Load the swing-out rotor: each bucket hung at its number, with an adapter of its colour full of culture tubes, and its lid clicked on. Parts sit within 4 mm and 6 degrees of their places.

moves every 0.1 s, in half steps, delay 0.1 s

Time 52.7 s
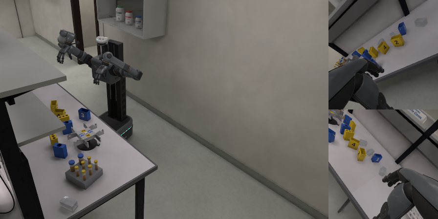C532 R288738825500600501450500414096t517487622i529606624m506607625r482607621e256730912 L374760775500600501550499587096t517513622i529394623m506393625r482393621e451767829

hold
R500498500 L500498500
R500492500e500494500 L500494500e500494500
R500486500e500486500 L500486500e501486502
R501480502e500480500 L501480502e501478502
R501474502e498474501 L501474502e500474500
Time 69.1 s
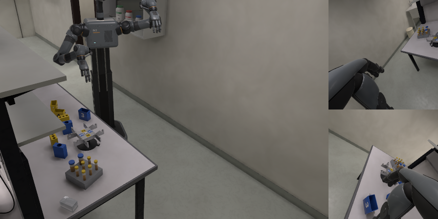C532 R360729723500600500542500409096t517489622i529604624m506606625r487540567e286723794 L486645786500600501462499593096t517513622i529394623m506393625r482393621e490652879

R443536492t500514501i499489500m500488500
R421546489500502500500t500507500i500495500m500495500
R404554488i500496500m500495500
R395558486500502500500t500501500i500497500m500498500
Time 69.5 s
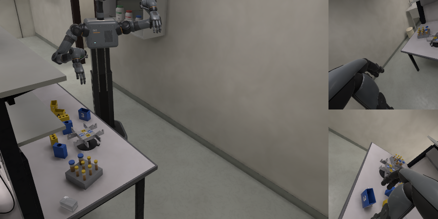C532 R347737721500600500542500409077t517501624i528594625m506595625r487540567e276723805 L486645786500600501462499593096t517513622i529394623m506393625r482393621e490652879

R395560486500504500500t500507501i500494501m500495500r500500498
R397558486t500502500i500499500m500499500r500500499
R397558486500502500500t500506500i500497500m500496500r500500499
R397556484500502500500t500498499i500502500m500501500r500500501
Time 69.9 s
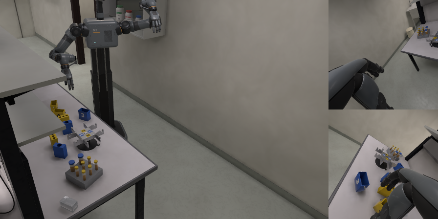C532 R323750718500600500540500408069t517504624i527589625m506591625r487540566e268722817 L486645786500600501462499593096t517513622i529394623m506393625r482393621e490652879

R395556484500504500500i500502500m500501500
R393554485498504501500m500501500
R391552488498504501500
R391550488
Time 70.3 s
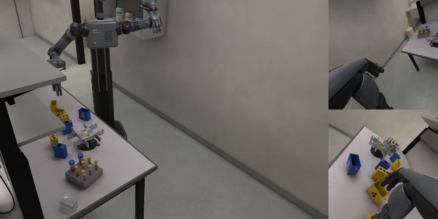C532 R297764714500600500538500407072t517503623i528591625m506591625r487540567e264719823 L486645786500600501462499593096t517513622i529394623m506393625r482393621e490652879

R393548485500502500500
R392546483500504500500
R390542484
R390538484
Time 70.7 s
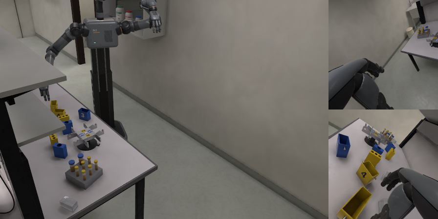C532 R276773711501600500536500407072t517502623i528591625m506591625r487540567e261716821 L486645786500600501462499593096t517513622i529394623m506393625r482393621e490652879

R395528486
R406520487500502500500
R430510490
R456504495
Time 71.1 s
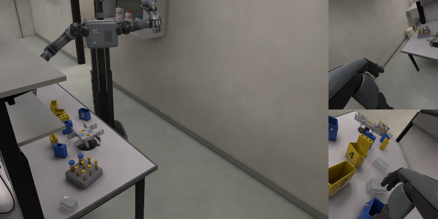C532 R253779708501600500535500406072t517502623i528591625m506591625r487540567e261713814 L486645786500600501462499593096t517513622i529394623m506393625r482393621e490652879

R480500498
hold
hold
hold
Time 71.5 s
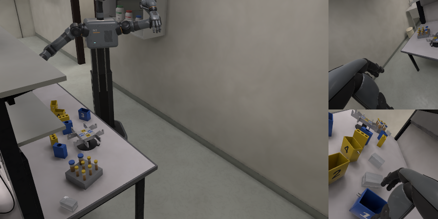C532 R250779708501600500535500406072t517502623i528591625m506591625r487540567e261712813 L486645786500600501462499593096t517513622i529394623m506393625r482393621e490652879

R501514504499500503500t500504500i500498500m500497500
R502526506t500510500i499492500m500492500
R502534506499500503500t500513500i499489500m500488500
R503532501t500512500i499489500m500488500
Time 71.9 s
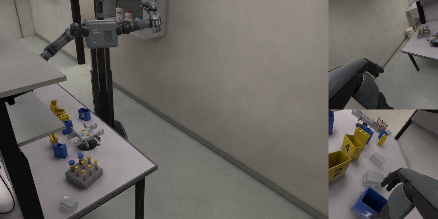C532 R250783708499600499535500406060t517509623i527586625m506586625r487540567e262714814 L486645786500600501462499593096t517513622i529394623m506393625r482393621e490652879

R502526499t500500501i500497500m500497500
R500518500t500507499i500497499m500497499r500500499
R500510500t501518497i499492499m500493498r500500497
Rt502529493i499486498m500487496
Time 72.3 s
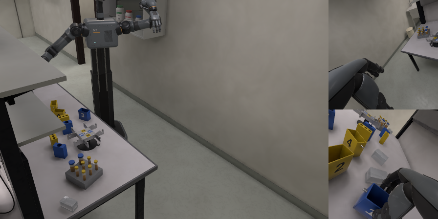C532 R250788708499600499535500406044t517517623i526578624m506578624r487540566e263715812 L486645786500600501462499593096t517513622i529394623m506393625r482393621e490652879

Rt502527493i499487498m500486496r500500497
Rt502527493i499485497m500485496r500500497
Rt502525494i499486498m500486497r500500497
Rt503523495i499488498m500487497r500500497
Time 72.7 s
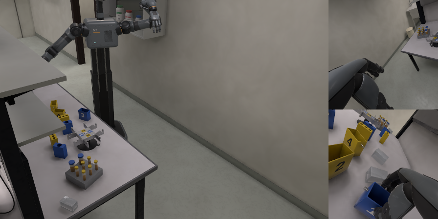C532 R250788708499600499535499406040t516519623i526576624m506576624r487540561e263715812 L486645786500600501462499593096t517513622i529394623m506393625r482393621e490652879

R500496500t502519496i499491499m500490498r500500497
R500480500t502517497i499492499m500492498
R500458500t502514497i500493499m500493498r500501498
R500426500t502513498i500494499m500493499
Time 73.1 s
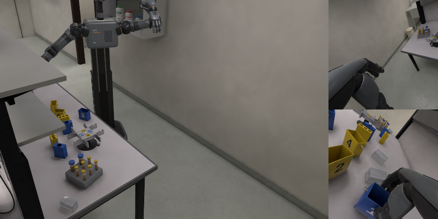C532 R250784708499600499535499406041t517519623i526576625m506576624r487541558e262714814 L486645786500600501462499593096t517513622i529394623m506393625r482393621e490652879

R499398503t502512498r500501499
R501388502r500501499
R501396502t501513498r500501499
R500422500
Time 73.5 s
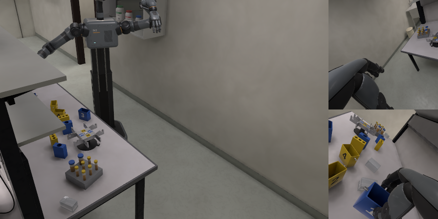C532 R250760708498600499535499406041t517518623i526576625m506576625r487542557e255707818 L486645786500600501462499593096t517513622i529394623m506393625r482393621e490652879

R500448500
R500476500
hold
R500500500
